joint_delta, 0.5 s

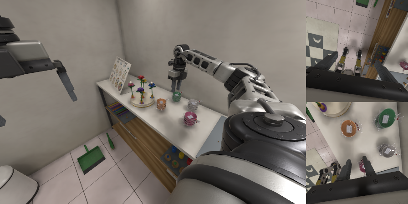R joints 75 81 -62 78 -95 102 3, 398 -553 213, 1 0 -100, -13 -99 0, 34. L joints 125 9 -95 80 124 -96 71, 404 -14 370, 0 0 -100, 0 -100 0, 110. Torso joints 415. Base. Head -45 35. Camera 103 -62 505, 58 -58 -57, -71 -71 0

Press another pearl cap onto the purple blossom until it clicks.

R500499500499500500500500 L500500500499500500499500 B344500501
